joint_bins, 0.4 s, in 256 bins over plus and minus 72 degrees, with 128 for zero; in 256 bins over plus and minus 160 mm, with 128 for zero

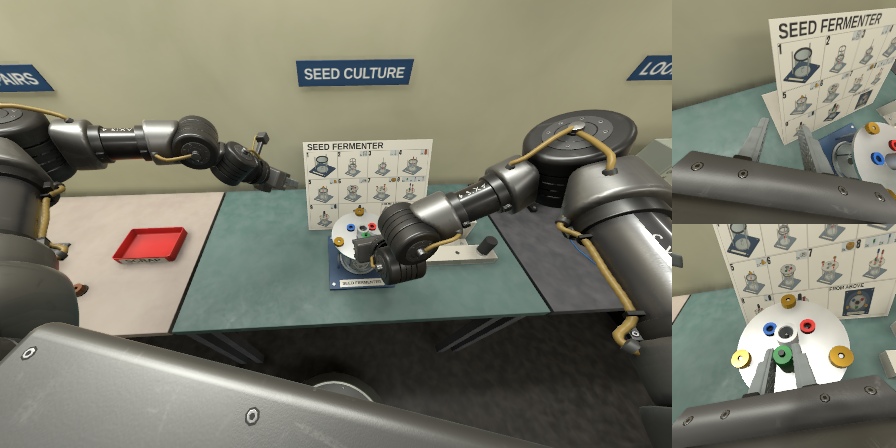R joints 96 2 -119 121 -61 -60 1, 507 10 185, 70 33 -63, 42 -91 -1, 22. L joints 98 52 -109 112 -39 -26 -61, 630 270 247, 66 -25 -70, -35 -94 0, 43. Torso joints 794. Base. Camera 124 16 686, 63 13 -76, 20 -98 0

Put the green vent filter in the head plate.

127 128 126 127 132 127 124 1 128 128 128 127 128 128 128 99 128 128 128 128
